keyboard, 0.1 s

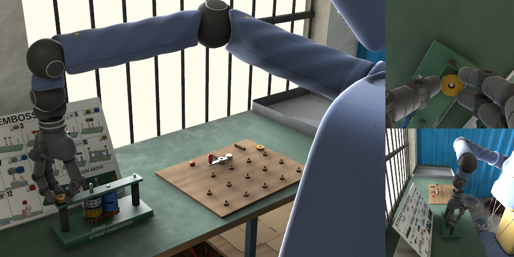R -332 627 1035, 1 100 -1, -90 1 43, 19, tips 0 -22 176, 15 20 178, -15 19 178. Camera 1581, 0 40 92, 100 0 0

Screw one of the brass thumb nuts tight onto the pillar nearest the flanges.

> q4 z3 thumb 0 -1 0 index 0 1 0 middle 0 1 0
